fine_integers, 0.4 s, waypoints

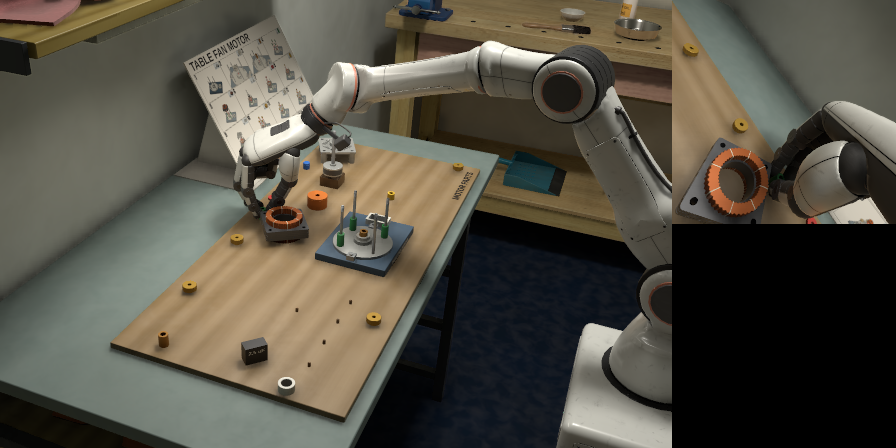R 815 -61 42, 11 -2 -99, 89 45 9, 3, tips 21 55 176, 34 80 178, 9 79 178, -14 57 87, -30 58 79. Base. Camera 213 1103 766, 31 -81 -50, -92 -38 4
81474,-6114,4208,15878,25865,577,271,2119,5512,17642,3365,7972,17817,863,7855,17756,-1403,5705,8744,-2979,5750,7874,0,0,0

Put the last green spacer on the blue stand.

81452,-6185,4742,15877,25866,575,0,2216,6092,17430,3299,7681,17719,826,7516,17631,-1396,5850,8215,-3018,5906,7429,-17,-25,-5
